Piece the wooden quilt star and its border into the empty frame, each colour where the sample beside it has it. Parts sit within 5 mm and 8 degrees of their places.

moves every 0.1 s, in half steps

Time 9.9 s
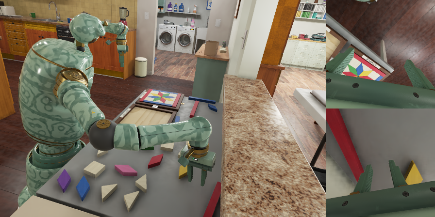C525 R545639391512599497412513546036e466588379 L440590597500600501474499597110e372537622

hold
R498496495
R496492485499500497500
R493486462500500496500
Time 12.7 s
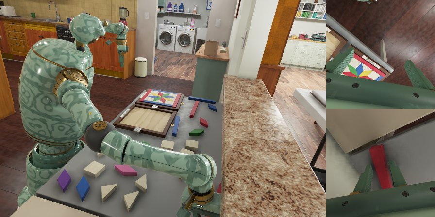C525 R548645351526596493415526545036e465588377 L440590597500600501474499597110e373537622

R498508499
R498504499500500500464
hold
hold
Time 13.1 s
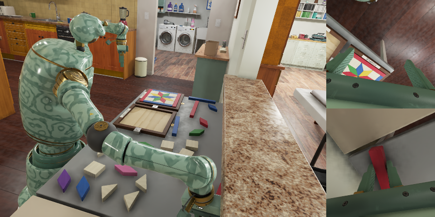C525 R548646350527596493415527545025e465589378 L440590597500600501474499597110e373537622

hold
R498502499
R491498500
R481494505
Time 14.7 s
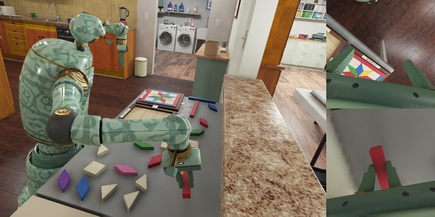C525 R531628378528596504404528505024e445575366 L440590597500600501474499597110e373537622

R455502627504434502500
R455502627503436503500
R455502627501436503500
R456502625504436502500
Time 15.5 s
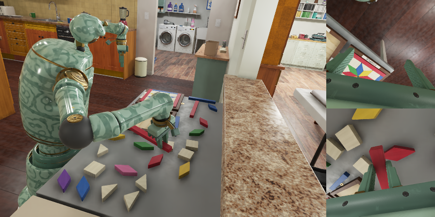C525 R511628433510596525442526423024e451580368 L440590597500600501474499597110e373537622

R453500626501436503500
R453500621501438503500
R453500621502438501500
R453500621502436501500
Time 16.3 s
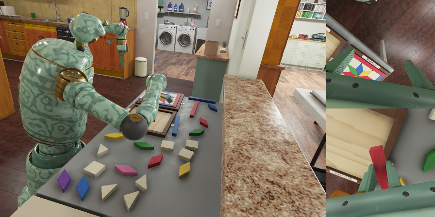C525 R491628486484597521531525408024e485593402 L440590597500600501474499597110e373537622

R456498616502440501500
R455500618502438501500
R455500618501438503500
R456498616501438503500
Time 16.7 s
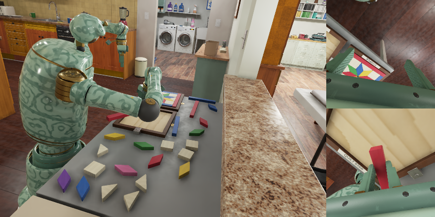C525 R481628512475596510570525433024e495590431 L440590597500600501474499597110e373537622

R456498616502440501500
R458502615502444501500
R461516608502452501500
R464532596502462501500
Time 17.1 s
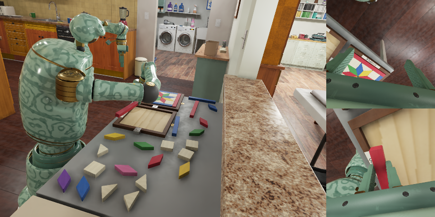C525 R472631536473596498591525467024e493585461 L440590597500600501474499597110e373537622

R476542568504478500500
R486542542504492500500
R496532520502498501500
R499518508
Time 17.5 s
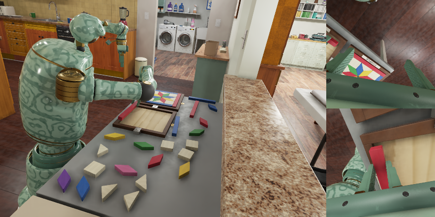C525 R469639545473596497593525475024e488587473 L440590597500600501474499597110e373537622

R499508502
hold
hold
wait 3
R501498498
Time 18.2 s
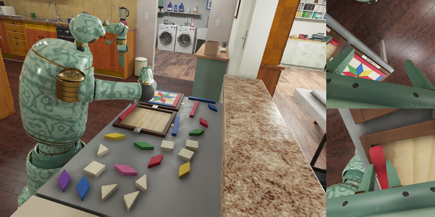C525 R469640545473596498593525474024e488588473 L440590597500600501474499597110e373537622

hold
R499498497
hold
hold
hold
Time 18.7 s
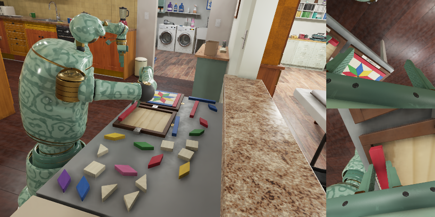C525 R469639544473596498593525474024e488588473 L440590597500600501474499597110e373537622

R498500499496500494500
R498500499495498487500
R498498499493498482500
R500498500492498479500
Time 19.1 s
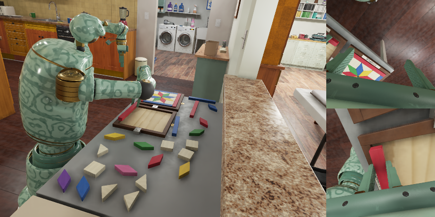C525 R469640544482598494595516474024e488586475 L440590597500600501474499597110e373537622

R500500500492498483500
R498500499494498489500
hold
hold
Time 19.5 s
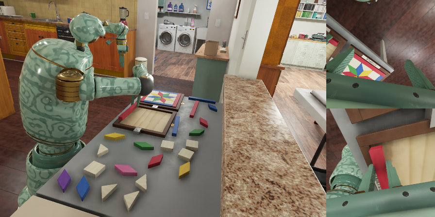C525 R469640544491599490597506475024e487583478 L440590597500600501474499597110e373537622

hold
R500500500
R500504500
R498508499
R498508499497500501500
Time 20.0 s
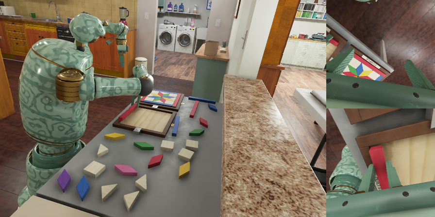C525 R469641544491599490597507475024e486583478 L440590597500600501474499597110e373537622

R500506500
R501502503
R501500503503500499500
R499500502505500498500
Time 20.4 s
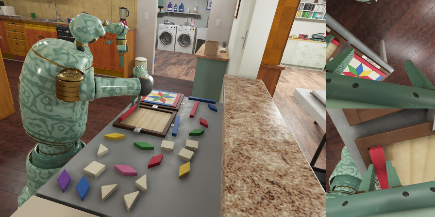C525 R469642545490599490597507475024e486584479 L440590597500600501474499597110e373537622

R496502498505500498500
R494504499e501516492
R494504499502498501500e499514497
R496502500
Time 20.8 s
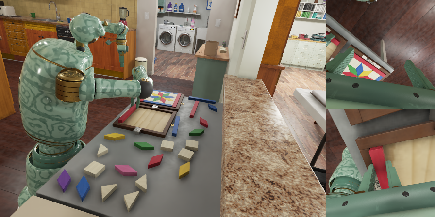C525 R468643545491599493597507476024e486586477 L440590597500600501474499597110e373537622

R496498498500500500500
hold
R497498501
hold
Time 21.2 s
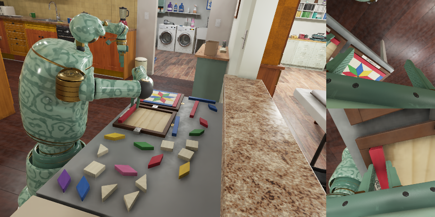C525 R468643545491599493597507475024e486586477 L440590597500600501474499597110e373537623

hold
R498502499
R498504499500498500510
R498502499500500500506
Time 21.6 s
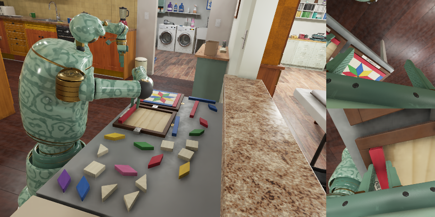C525 R468644545491599493597507476024e486587477 L440590597500600501474499597110e373537623

hold
hold
R498498499
R498490499
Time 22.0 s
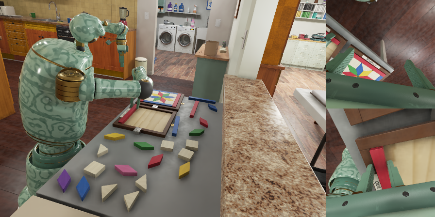C525 R468644545491599493597507475030e486587477 L440590597500600501474499597110e372537623

R500476500
R500454500503500499500
R500440500504500495500
R502448501506500492500
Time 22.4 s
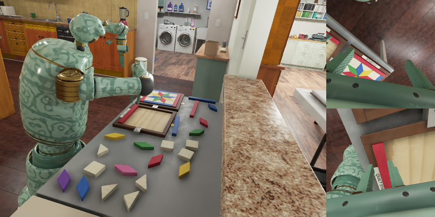C525 R468635545493600494597506475030e487581477 L440590597500600501474499597110e373537623

R501464503507498490500
R502482501507498490500
R502494501505500493500
R500500500503500497500
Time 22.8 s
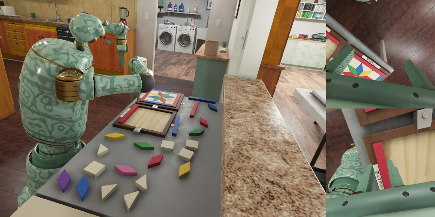C525 R469630545500600499597500476030e488578475 L440590597500600501474499597110e373537623

R500500500
hold
hold
B500502498
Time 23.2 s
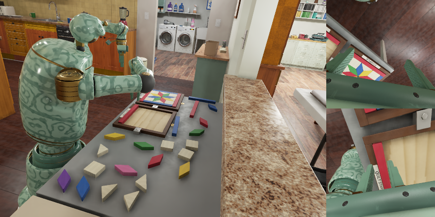C525 R469630546500600500597500476030e488578475 L440590597500600501474499597110e373537623

B502509490
B504518480
B505527469
R499500502 B507535460
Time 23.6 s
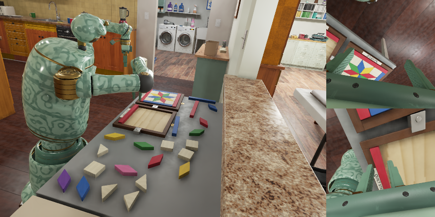C525 R472630547500600500595500469030e487578476 L447590601500600501482499598110e380537630

B509542451
B511549443
B513553439
B514557434
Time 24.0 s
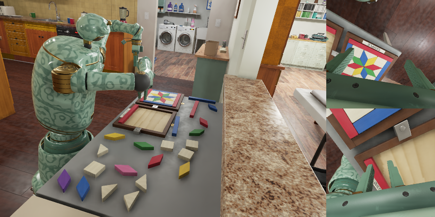C525 R481630551500600500588500453030e483578478 L466590608500600501500499600110e404537647

B514560431
B514561429
B514560430
B514559432
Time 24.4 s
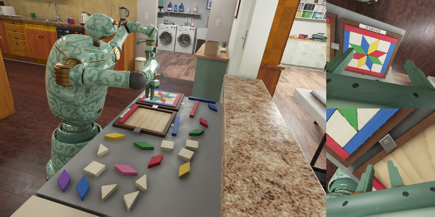C525 R492630553500600500576500435030e478578481 L490590612500600500521499598110e437537664

B514556436
B512550442
B510544449
B508537457
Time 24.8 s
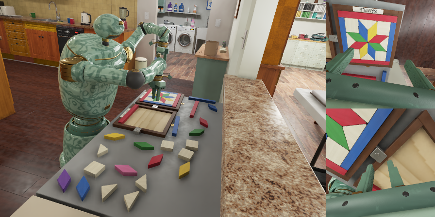C525 R502630553500600500563500423030e475578485 L509590611500600500538499593110e468537672

B506530465
B504521476
B502512486
hold
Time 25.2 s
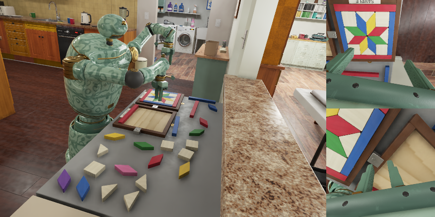C525 R505630552500600500558500419030e474578486 L517590610500600500544500590110e482537673

hold
hold
hold
R498500495500498500521
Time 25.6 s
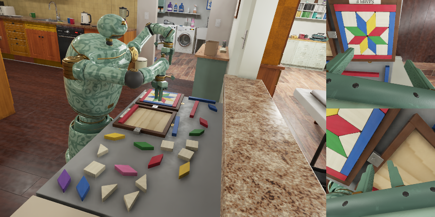C525 R505630552500600500559500419030e474578486 L517590610501600500544500590110e482537673

R491498485500496500500
R481498463500490500500
R470498439500484500500
R457498413500476500500
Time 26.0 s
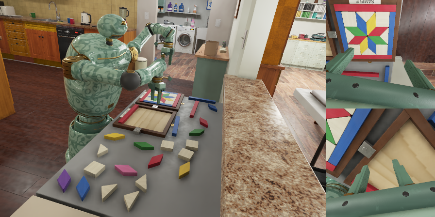C525 R500630542500600500566500425051e471577478 L517590610501600500544500590110e482537673

R448500394500470500500
R444500384499468502500
R441498380499468502500e425492393
R441498380499468502500
